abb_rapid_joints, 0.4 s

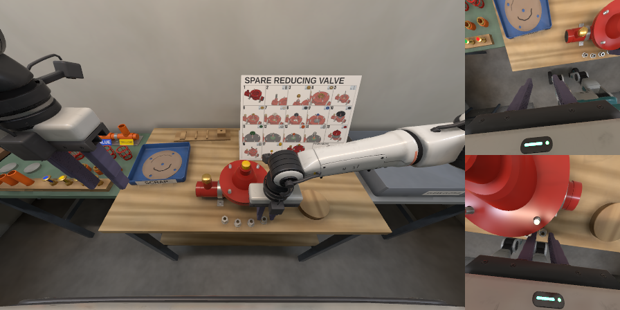R joints 88 33 -111 120 -103 72 -91, 344 -108 48, 0 0 -100, 0 -100 0, 30. L joints 103 67 -79 128 -72 105 -117, 329 270 278, 0 0 -100, 0 -100 0, 55. Torso joints 396. Base. Head 0 48. Camera 149 0 563, 67 0 -74, 0 -100 0
T_ROB_R: MoveAbsJ [88.1,32.5,-110.9,119.6,-102.7,71.8,-90.6], vmax, fine, tool0;
T_ROB_R: g_MoveTo 30.3;
T_ROB_L: MoveAbsJ [102.5,67.3,-78.7,128.0,-71.6,104.7,-116.6], vmax, fine, tool0;
T_ROB_L: g_MoveTo 54.8;
Set_torso [395.9];
Set_base [0.0,0.0,0.0];
Set_head [0.0,48.0];

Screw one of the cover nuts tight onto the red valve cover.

T_ROB_R: MoveAbsJ [85.5,31.9,-112.4,117.8,-105.7,70.1,-90.5], vmax, fine, tool0;
